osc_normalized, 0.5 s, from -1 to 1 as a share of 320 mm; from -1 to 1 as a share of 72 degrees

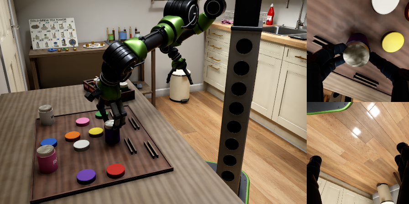R 246 -267 771, -2 -16 -99, 100 -1 -2, 126, tips 0 -75 146, 12 74 147, -12 74 147. L 249 588 900, -2 1 -100, 91 -42 -2, 36, tips 0 26 143, 12 -28 146, -12 -28 146. Base. Camera -155 1281 1308, 32 -86 -39, -94 -35 0

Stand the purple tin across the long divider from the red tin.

[0.000, 0.001, 0.000, 0.000, 0.000, 0.000, -1.00, 0.000, 0.000, 0.000, 0.000, 0.000, 0.000, 0.000, 0.000, 0.000, 0.156, -0.240, 0.184, 0.001, 0.002, -0.121, 0.66, 0.000, 0.000, 0.000, 0.000, 0.002, -0.001, 0.000, 0.000, 0.000, 0.000, 0.000, 0.000]
